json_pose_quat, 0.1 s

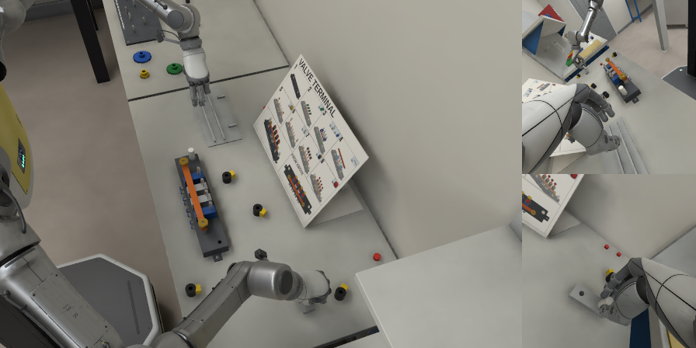R 670 -381 55, 0 0 -100, 100 0 0, 11, tips 16 34 134, 25 59 135, 6 64 135, -11 43 68. L 566 299 144, 0 0 -100, 0 100 0, 36, tips 14 -25 134, 26 -77 135, 7 -77 135, -11 -43 71. Base. Camera 380 -796 1221, 21 56 -80, 95 -32 2
{"right": {"position": [0.670, -0.381, 0.055], "rotation": [0.001, 0.707, 0.707, -0.001], "gripper": 0.011, "thumb": [0.016, 0.034, 0.134], "index": [0.025, 0.059, 0.135], "middle": [0.006, 0.064, 0.135], "ring": [-0.011, 0.043, 0.068]}, "left": {"position": [0.566, 0.299, 0.144], "rotation": [0.002, 0.000, 1.000, 0.002], "gripper": 0.036, "thumb": [0.014, -0.025, 0.134], "index": [0.026, -0.077, 0.135], "middle": [0.007, -0.077, 0.135], "ring": [-0.011, -0.043, 0.071]}, "base": [0.000, 0.000, 0.000]}

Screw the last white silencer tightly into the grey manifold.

{"right": {"position": [0.670, -0.381, 0.058], "gripper": 0.000, "thumb": [0.016, 0.042, 0.132], "index": [0.024, 0.054, 0.133], "middle": [0.006, 0.060, 0.133], "ring": [-0.011, 0.043, 0.065]}, "left": {"rotation": [0.003, 0.001, 1.000, 0.002], "thumb": [0.015, -0.025, 0.134], "ring": [-0.011, -0.043, 0.072]}}
